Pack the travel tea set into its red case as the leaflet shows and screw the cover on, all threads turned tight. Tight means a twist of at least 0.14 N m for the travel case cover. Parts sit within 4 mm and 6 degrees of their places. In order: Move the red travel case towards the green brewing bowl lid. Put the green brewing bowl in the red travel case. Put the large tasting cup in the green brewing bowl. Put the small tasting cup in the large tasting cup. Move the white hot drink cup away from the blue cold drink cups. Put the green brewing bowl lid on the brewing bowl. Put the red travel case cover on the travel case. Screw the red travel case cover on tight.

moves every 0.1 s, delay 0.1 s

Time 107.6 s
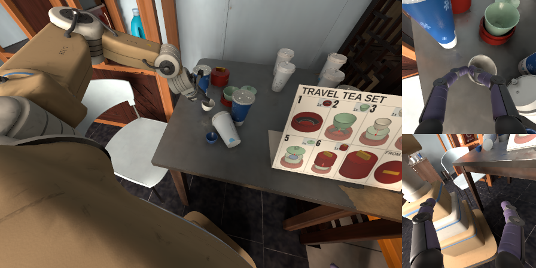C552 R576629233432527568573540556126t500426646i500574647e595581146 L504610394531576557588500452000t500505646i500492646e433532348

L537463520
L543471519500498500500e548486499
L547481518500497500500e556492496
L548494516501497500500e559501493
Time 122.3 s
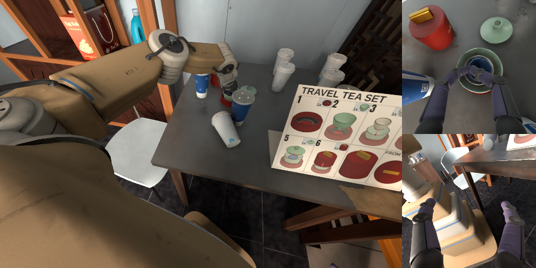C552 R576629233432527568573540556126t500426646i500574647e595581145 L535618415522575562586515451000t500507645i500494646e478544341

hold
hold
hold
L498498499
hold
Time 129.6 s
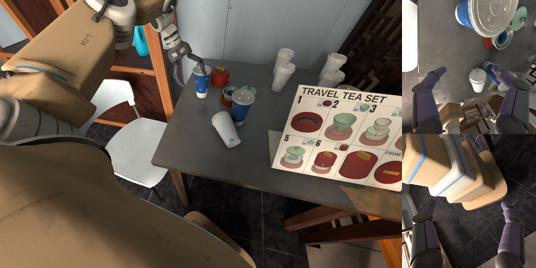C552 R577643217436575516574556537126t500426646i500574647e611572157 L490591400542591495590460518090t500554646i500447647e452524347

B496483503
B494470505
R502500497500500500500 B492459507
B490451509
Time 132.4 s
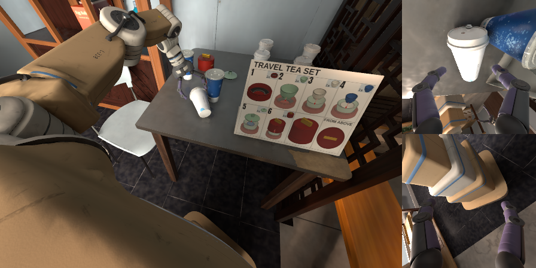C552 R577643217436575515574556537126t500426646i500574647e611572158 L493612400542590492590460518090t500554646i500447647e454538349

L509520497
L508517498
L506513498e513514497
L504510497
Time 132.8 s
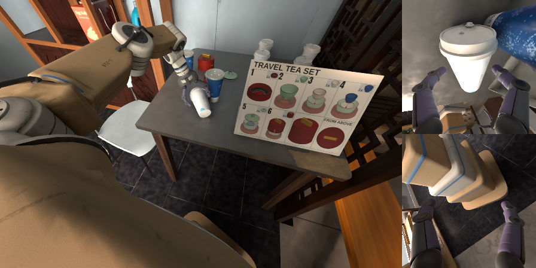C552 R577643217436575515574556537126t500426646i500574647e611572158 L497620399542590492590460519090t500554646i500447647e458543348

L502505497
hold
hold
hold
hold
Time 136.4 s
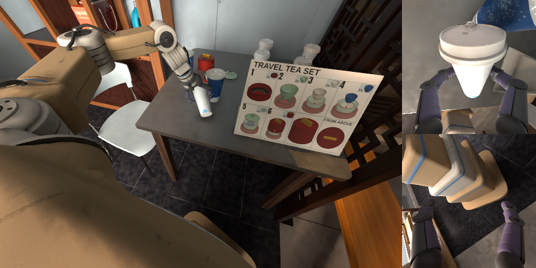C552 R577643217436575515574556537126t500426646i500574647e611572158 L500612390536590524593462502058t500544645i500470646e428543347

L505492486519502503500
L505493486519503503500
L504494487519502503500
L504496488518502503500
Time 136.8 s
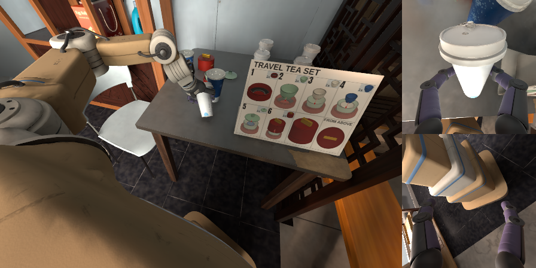C552 R577643217436575515574556537126t500426646i500574647e611572158 L502609385533582547594468489057t500544645i500470646e425544347

L504497488517502503500
L503497490514501503500
hold
hold
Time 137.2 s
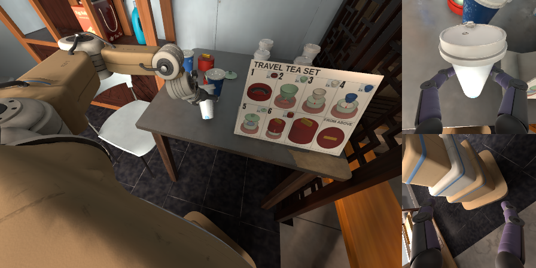C552 R577643217436575515574556537126t500426646i500574647e611572158 L503608382532572561595474482057t500544645i500470646e428545348

L499499499501500500500
hold
hold
L500499500
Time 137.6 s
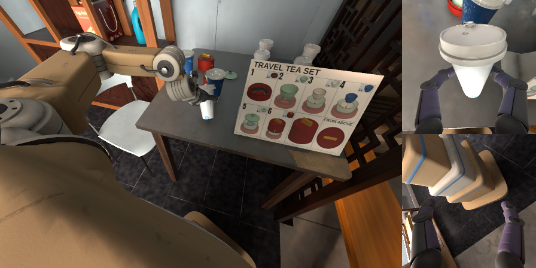C552 R577643217436575515574556537126t500426646i500574647e611572158 L503608382531572562595474482057t500544645i500470646e429546347

L500499501 B499499500
L501499502 B497499500
L501498502 B496499500
L502498504 B494499500
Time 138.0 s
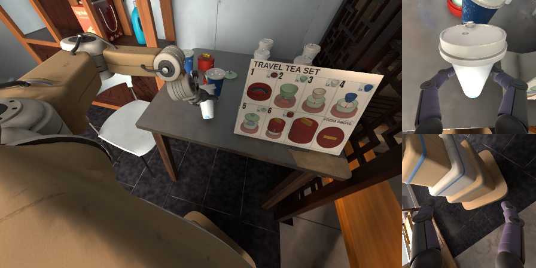C552 R577643217436575515574556537126t500426646i500574647e611572158 L504608383531572562595474482057t500544645i500470646e429546347

L503498506 B493499500
L504498507 B491499500
L504498508 B490499500
L505498509 B488498500
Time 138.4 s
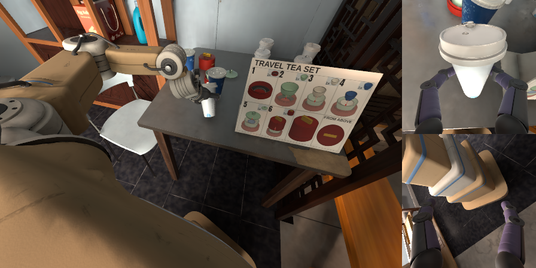C552 R577643217436575515574556537126t500426646i500574647e611572158 L506608386531572562595475482057t500544645i500470646e430546348

L505499510 B487498500
L506499511 B487498500
L506498512 B486498500
L507498513 B484498500
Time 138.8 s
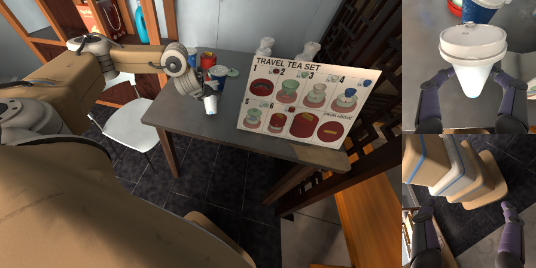C552 R577643217436575515574556537126t500426646i500574647e611572158 L508608391531572562595475482057t500544645i500470646e432546348

L507498513 B483497499
L507498513 B483497499
L508498513 B484497500
L507498514 B484498500
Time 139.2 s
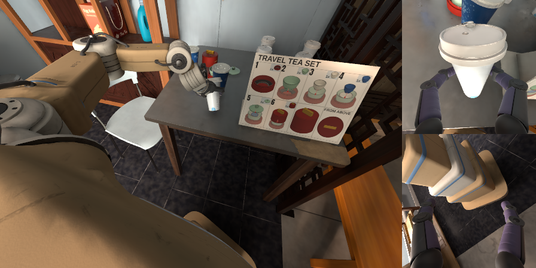C552 R577643217436575515574556537126t500426646i500574647e611572158 L512608397531572562595474482057t500544645i500470646e436546349

L507499514 B483498500
L507498513 B483497500
L507498513 B484497500
L507498512 B485498500
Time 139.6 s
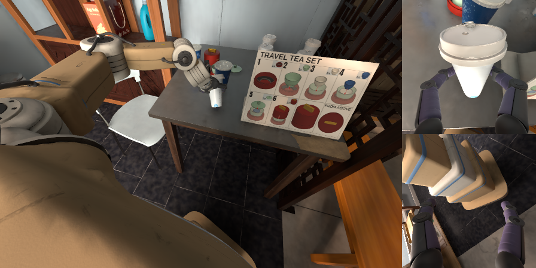C552 R577643217436575515574556537126t500426646i500574647e611572158 L515608403531572562595474482057t500544645i500470646e440546349

L506499512 B485498500
L505498511 B486498500
L505498510 B487498500
L505499509 B488498500
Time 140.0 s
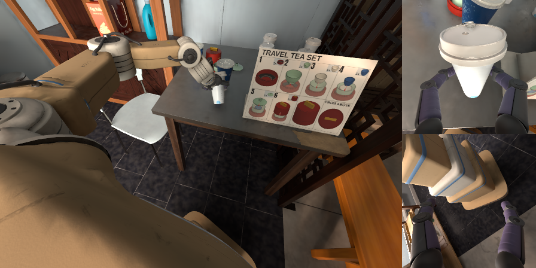C552 R577643217436575515574556537126t500426646i500574647e611572158 L518608408531572562595474482057t500544645i500470646e444546349

L505499508 B489498500
L504498507 B490498500
L502498506 B492499500
L501499505i500527492 B494499500
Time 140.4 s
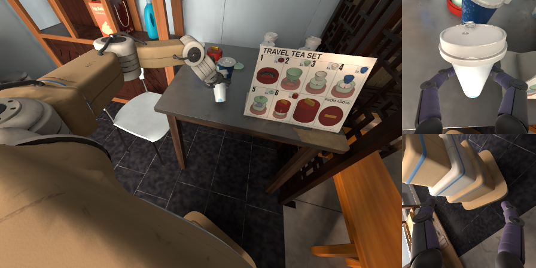C552 R577643217436575515574556537126t500426646i500574647e611572158 L520608412531572562595474482057t500544645i500470646e447546349

L501499503 B496499499
L502499502 B497500500
hold
hold
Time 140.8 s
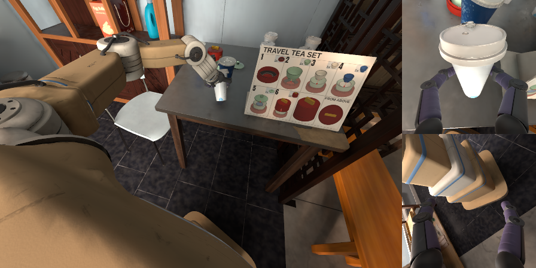C552 R577643217436575515574556537126t500426646i500574647e611572158 L521608413531572562595474482057t500544645i500470646e448547349

hold
L500499497505502500500
L500500494509504501500
L500500492512505501500
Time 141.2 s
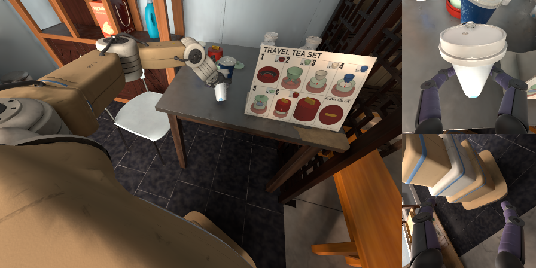C552 R577643217436575515574556537126t500426646i500574647e611572158 L521608412533568565595476477057t500544645i500470646e446547349

L501501491515506500500
L501502490516507500500
L500503490516507501500
L501504490516506501500
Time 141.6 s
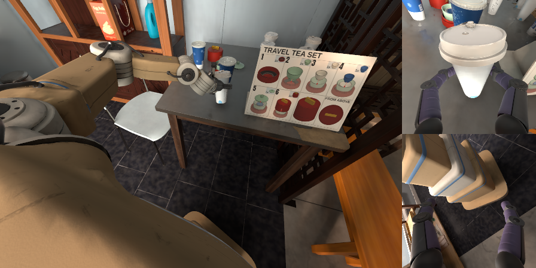C552 R577643217436575515574556537126t500426646i500574647e611572158 L522609409538553575592484464057t500544645i500470646e440550348

L501505490516506500500
L501505491515506500500
L500504492514506500500
L501503493511505500500
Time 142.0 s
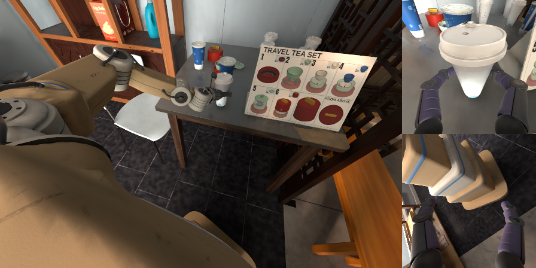C552 R577643217436575515574556537126t500426646i500574647e611572158 L523611405544537581589494454057t500544645i500470646e440553348

L500503495509504500500
L500504497506503500500
L499506498
L499506499502500500500
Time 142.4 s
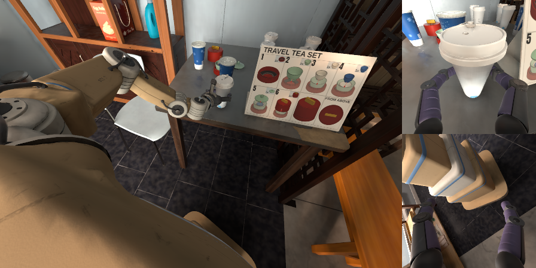C552 R577643217436575515574556537126t500426646i500574647e611572158 L523613404548531582587498450057t500544645i500470646e442555348

L499505499
hold
L499500500
hold
hold
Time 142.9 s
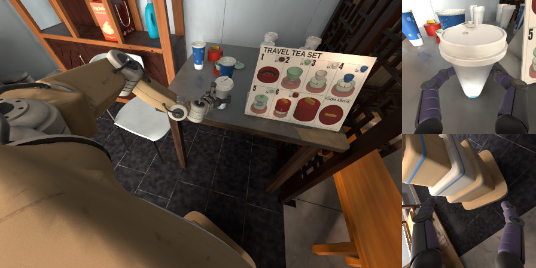C552 R577643217436575515574556537126t500426646i500574647e611572158 L523615404547529583587499451058t500544646i500470646e443556348

Lt500485499i500520495
Lt500495500i500507499
Lt500501500i500499500
Lt500503500i500497500
Lt500504500i500496500
L499499499t500516500i500477500
Lt500528499i500461498
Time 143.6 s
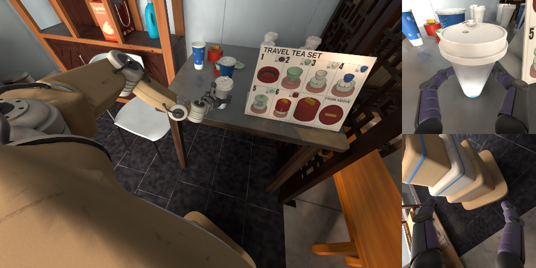C552 R577643217436575515574556537126t500426646i500574647e611572158 L523615404547530583587499451067t500549646i500465646e443556347

Lt500524500i500465499
Lt500510500i500481499
hold
hold
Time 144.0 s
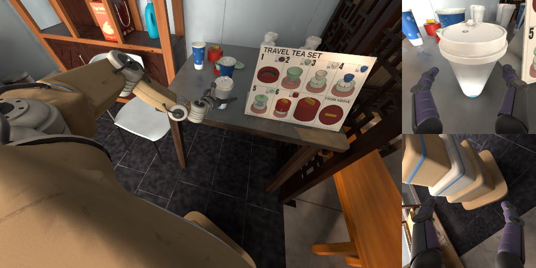C552 R577643217436575515574556537126t500426646i500574647e611572158 L523615404547530583587499451126t500573646i500429646e443556347

Lt500498500
Lt500499500
L501498498
L502497496499500500500
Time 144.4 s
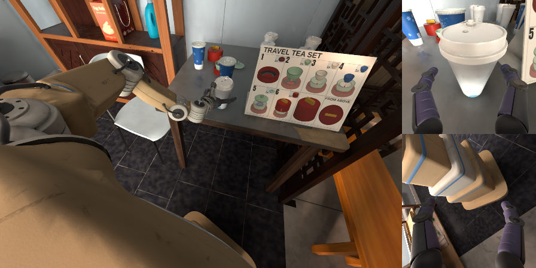C552 R577643217436575515574556537126t500426646i500574647e611572158 L523615404547530583587499451125t500571646i500429646e443556347

L498493490498500501500
L492488484497501502500
L487480478494501503500
L485472476492501505500
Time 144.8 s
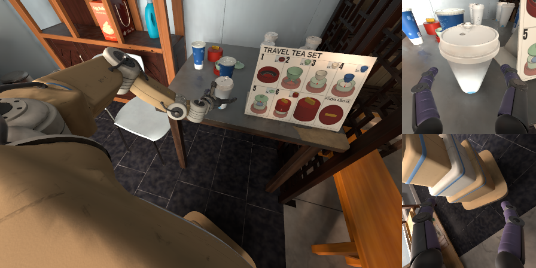C552 R577643217436575515574556537126t500426646i500574647e611572158 L522612399547534581587499450125t500571646i500429646e437552348

L489464480491501506500
L493459487491502506500
L496456495490502506500
L498455502488502508500
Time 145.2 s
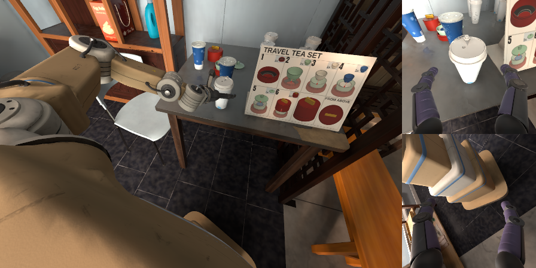C552 R577643217436575515574556537126t500426646i500574647e611572158 L518597392546547575585499448125t500571646i500429646e429544348

L501459508486501510500
L503467514485500511500
L506475517486500510500
L508481518487501509500
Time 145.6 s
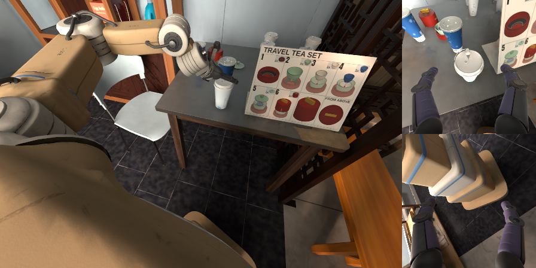C552 R577643217436575515574556537126t500426646i500574647e611572158 L519583396541565564584500446125t500571646i500429646e438532349

L508486516489501507500
L506488514491501506500
L503492508494501504500
L501496503
